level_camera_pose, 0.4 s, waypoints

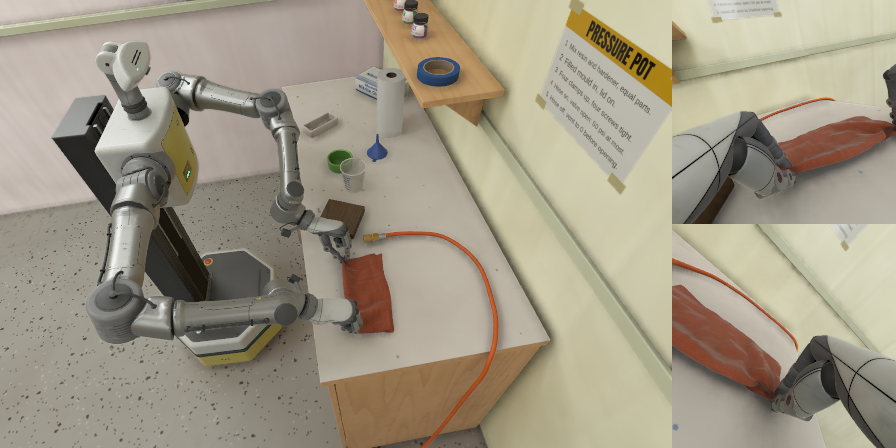R -15 959 465, 34 93 -11, 94 -34 0, 0, tips 16 37 136, 18 52 135, 7 48 68, -11 47 60. L -38 961 692, 33 85 -41, -94 34 -4, 0, tips 17 -41 134, 18 -57 135, 7 -48 68, -11 -47 60. Camera 984, -5 76 65, 100 7 0
R496740366534593489594466500000t500500500i500500500m500500500r500500500 L490740423533585459406534496000t500500500i500500500m500500500r500500500

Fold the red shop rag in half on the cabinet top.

R494741366533594489594466500010t499493498i498518501m500498511r500498509 L488741423533585459406534496012t498511500i498485500m500501511r500502510
